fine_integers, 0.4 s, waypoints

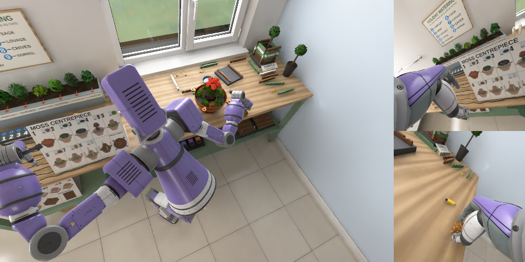R -85 -693 824, -7 3 -100, -48 -88 1, 17, tips 15 24 124, 15 67 126, 7 44 69, -10 41 61. L 421 370 1133, 0 1 -100, -99 15 0, 33, tips 15 -14 124, 15 -80 125, 7 -44 74, -10 -40 66. Base. Camera -265 299 1947, 25 -48 -84, -81 -59 9
-8479,-69250,82376,-30309,7699,1103,1683,1503,2385,12445,1539,6717,12570,677,4419,6862,-980,4133,6065,42118,37044,113289,-20454,23801,78,3299,1482,-1375,12415,1467,-7982,12543,657,-4367,7438,-994,-4037,6589,0,0,0

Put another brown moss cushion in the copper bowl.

-6549,-70339,82527,-30309,7699,1103,145,1519,2886,12357,1539,6216,12470,677,4419,6743,-978,4141,5963,42118,37043,113288,-20453,23802,78,3306,1486,-1373,12416,1467,-7992,12544,660,-4370,7365,-994,-4018,6538,-11,-6,0
